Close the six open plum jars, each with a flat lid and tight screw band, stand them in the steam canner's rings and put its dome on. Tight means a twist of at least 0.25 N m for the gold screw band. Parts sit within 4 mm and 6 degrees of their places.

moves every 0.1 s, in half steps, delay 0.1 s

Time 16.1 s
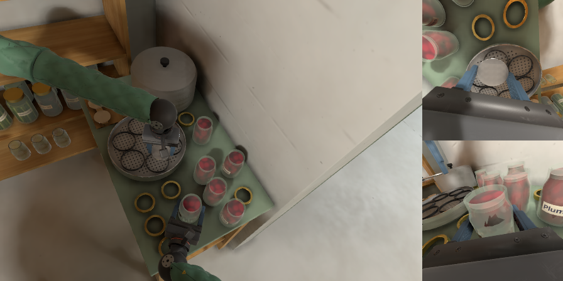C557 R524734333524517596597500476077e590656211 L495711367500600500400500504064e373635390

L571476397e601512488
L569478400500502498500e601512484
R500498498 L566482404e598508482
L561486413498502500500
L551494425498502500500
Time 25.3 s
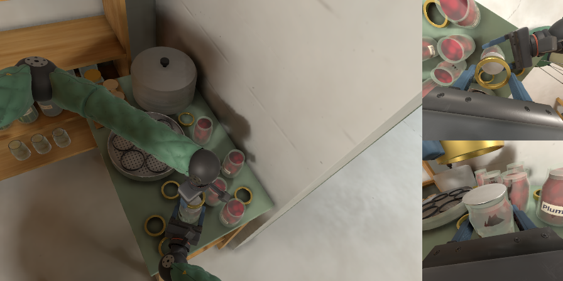C557 R524734333524517596597500476077e590656211 L523709329500600500427500432071e408648382

hold
hold
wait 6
L496496501
hold
hold
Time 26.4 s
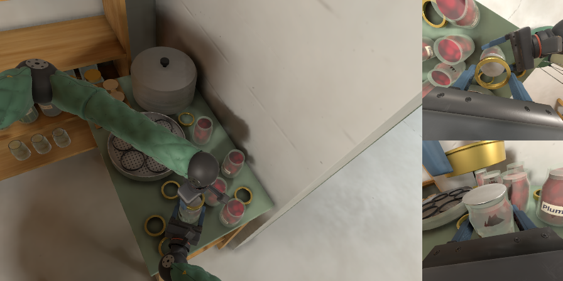C557 R524734333524517596597500476077e590656211 L522711329500600500427500432071e408650381

hold
L498506500
L498514500
L496518501
L496518501e505508495
L498518498e504504497
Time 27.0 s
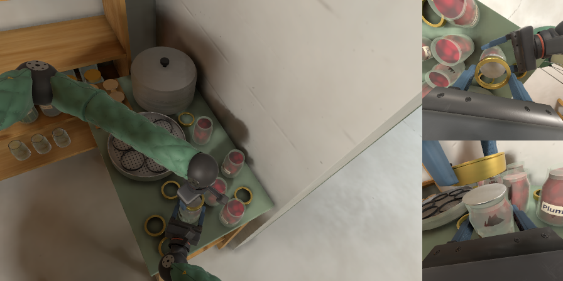C557 R524734333524517596597500476077e590656211 L522714329500600500427500432071e408651381

L498516498e505508495
L498516498
L498516500
L498516500
L496516499500506500500
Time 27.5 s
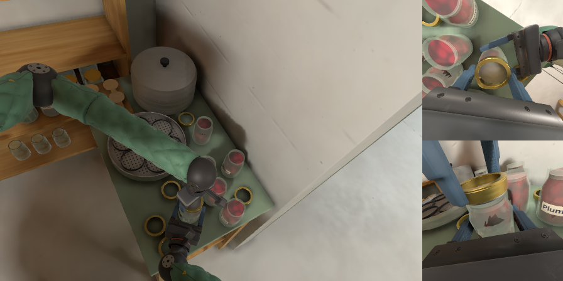C557 R524734333524517596597500476077e590656211 L523719329500600500427500432071e407653380

L496514499502536500500
L496512499502572500500e513482504
L498504500502596500500e513468508
L496504501500610500500
L496504501500614500500e511470506
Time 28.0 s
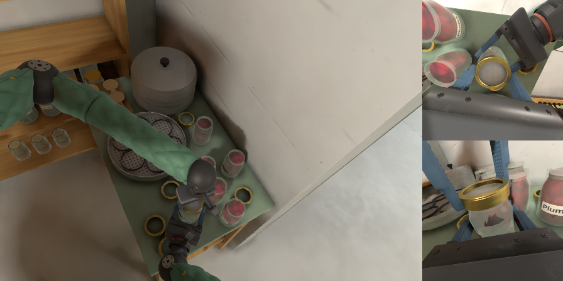C557 R524734333524517596597501476077e590656211 L523721329500600500404500471071e409649381

L494504501500614500500
L494504501500614500500e513472504
L494504501500616500500
L494504501500614502500e513470504
L492504503500614502500
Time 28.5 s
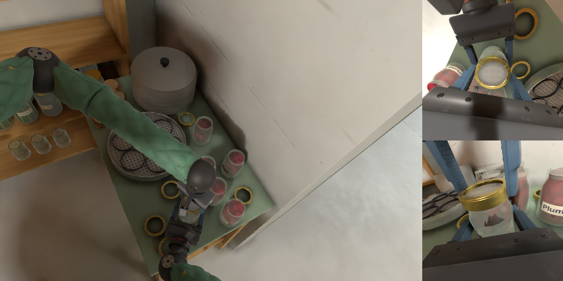C557 R524734333524517596597500476077e590656211 L523721329501600500428500569071e411640383

L492504503500614502500
L492504503502612502500e512474502
L492504503502614502500e516468501
L492504503502616502500e516474499
L493504505502612502500e518482497
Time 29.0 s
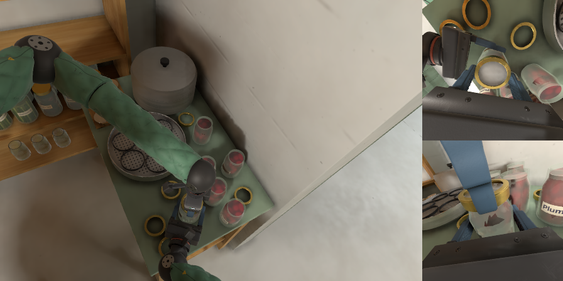C557 R524734333524517596597500476077e590656211 L523721328501600499535500594071e414630384

L493504505502614502500e518482497
L493504505502616502500e518480497
L495504505504614501500e518478497
L495504507504614501500
L495504507502614500500
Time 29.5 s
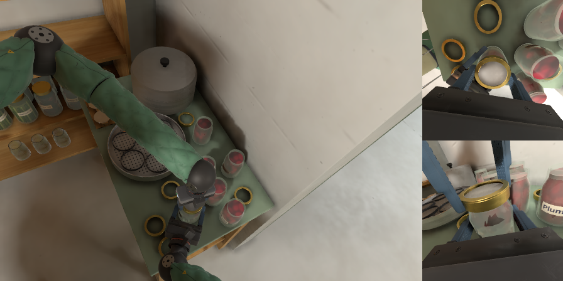C557 R524734333524517596597500476077e590656211 L523721328500600499599500516071e417624384

L495504507502616500500e514480498
L495504507504616499500
L497504505504614499500
L497504505504612499500e515486495
L497502505502610500500
